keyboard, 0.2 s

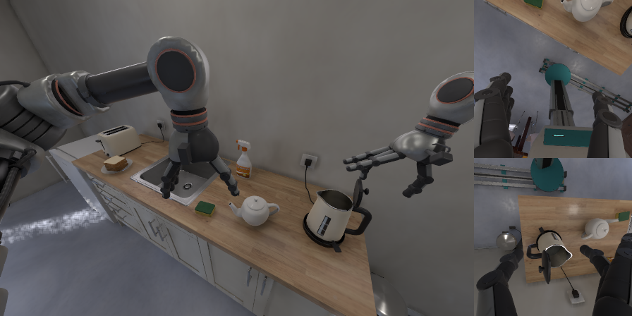R 408 293 328, -24 97 -4, -90 -20 39, 93, tips 0 -59 145, 23 103 129, 0 52 146, -23 103 129. L -80 251 264, 0 100 0, 99 0 -10, 126, tips 0 76 145, 23 -74 147, 0 -74 147, -23 -74 147. Camera 1623, 0 54 84, 100 0 0

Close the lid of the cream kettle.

R> d13 f5 w2 k1 e6 j5 x18 thumb 0 4 0 middle 0 -9 -1
